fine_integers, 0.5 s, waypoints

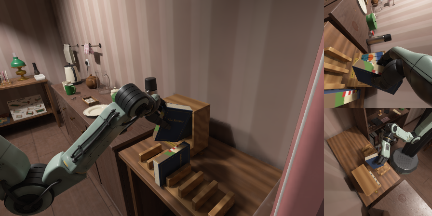R 601 -296 194, 51 -38 -77, 74 65 17, 29, tips 21 32 149, 28 80 150, 6 80 150, -16 80 145. Camera 52 -573 525, 81 42 -40, 44 -90 -6
60145,-29608,19354,10739,22059,-1628,2949,2114,3161,14851,2797,8034,14987,554,8006,15018,-1604,7954,14536

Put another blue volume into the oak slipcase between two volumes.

61442,-28673,12390,4321,21046,-2866,1498,2019,6864,13450,2662,5913,14306,574,6749,14551,-1551,7519,14380
